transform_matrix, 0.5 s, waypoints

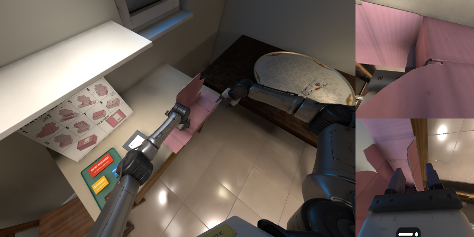R 527 -446 878, 25 22 -94, -84 -43 -32, 50. L 498 -170 799, -8 -4 -100, 47 -89 0, 3. Base. Head -22 61. Camera 220 -24 1490, 44 -18 -88, -37 -93 0
right matrix: 0.475 -0.844 0.249 0.527 -0.877 -0.429 0.216 -0.446 -0.075 -0.321 -0.944 0.878; gripper: 0.050
left matrix: 0.881 0.466 -0.083 0.498 0.463 -0.885 -0.045 -0.170 -0.094 0.001 -0.996 0.799; gripper: 0.003
base: 0.000 0.000 0.000
head: -0.383 1.072

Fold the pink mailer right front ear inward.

right matrix: 0.471 -0.848 0.241 0.577 -0.879 -0.431 0.204 -0.446 -0.069 -0.308 -0.949 0.836
left matrix: 0.880 0.463 -0.105 0.498 0.460 -0.887 -0.052 -0.169 -0.117 -0.003 -0.993 0.792; gripper: 0.000
head: -0.374 1.072
